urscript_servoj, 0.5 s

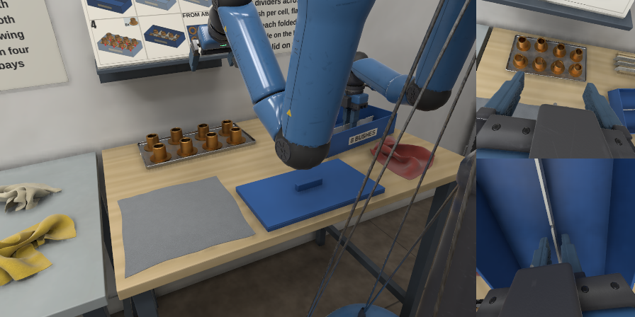R joints 23 4 96 0 -99 -107, 430 -361 41, 0 0 -100, 99 -10 0, 20. L joints -4 4 141 8 -97 -6, 515 156 338, 72 -19 -67, -25 -97 0, 94. Torso joints 797. Base. Camera -217 606 500, 72 -51 -47, -60 -80 -5
servoj([0.3937, 0.0614, 1.6677, -0.0027, -1.7282, -1.8630]) # right
rq_move(200) # right
servoj([-0.0665, 0.0617, 2.4586, 0.1393, -1.6877, -0.1059]) # left
rq_move(0) # left
set_torso([0.797])
set_base([0.000, 0.000, 0.0000])

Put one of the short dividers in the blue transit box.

servoj([0.3587, 0.1260, 1.8006, -0.0032, -1.9252, -1.8198]) # right
servoj([-0.0668, 0.0626, 2.4558, 0.1390, -1.6867, -0.1059]) # left
set_base([0.000, 0.000, 0.0005])
